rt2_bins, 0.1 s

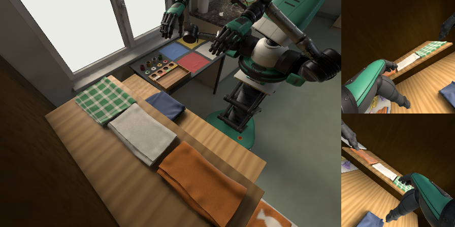R 509 -309 572, 39 22 -90, 87 23 43, 96, tips 15 -13 123, 21 106 124, 4 106 126, -13 107 122, -28 104 102. L 478 -83 576, 44 -13 -89, -90 -2 -44, 96, tips 15 12 123, 21 -106 124, 4 -106 125, -13 -107 122, -28 -103 103. Base. Camera 1011 206 949, -37 -45 -81, -71 70 -6

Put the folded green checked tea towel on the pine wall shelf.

0 128 128 128 128 128 128 1 128 128 128 128 128 128 128 128 128 128 128 128 128 128 128 128 128 128 128 128 128 0 128 128 128 128 128 128 128 128 128 128 128 128 128 128 128 128 128 128
